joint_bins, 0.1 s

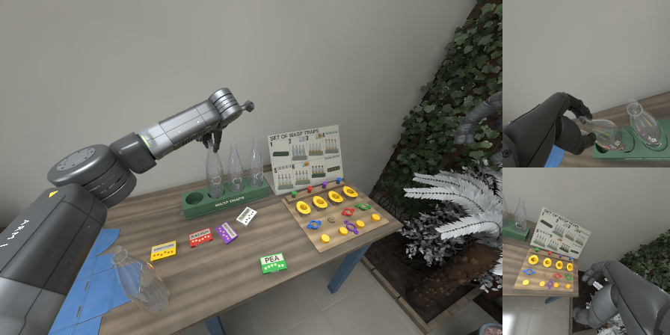R joints 122 80 -75 103 88 -101 26, 378 -441 481, 0 0 -100, 100 -8 0, 52, tips 15 13 124, 24 80 125, 7 80 125, -10 40 66, -21 39 59. L joints 93 14 -78 66 40 -101 83, 645 142 329, 12 10 -99, -74 -66 -15, 23, tips 15 -27 124, 24 -65 126, 6 -65 126, -10 -43 56, -22 -42 51. Torso joints 361. Base. Head 0 36. Camera 82 -2 649, 81 0 -59, 0 -100 0

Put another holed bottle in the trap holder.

128 128 128 128 128 128 128 137 128 128 128 128 128 128 128 128 128 128 128 128 128 128 128 128 128 128 126 128 129 127 20 128 128 128 128 128 128 128 128 128 128 128 128 128 128 128 128 128 128 128 128 128
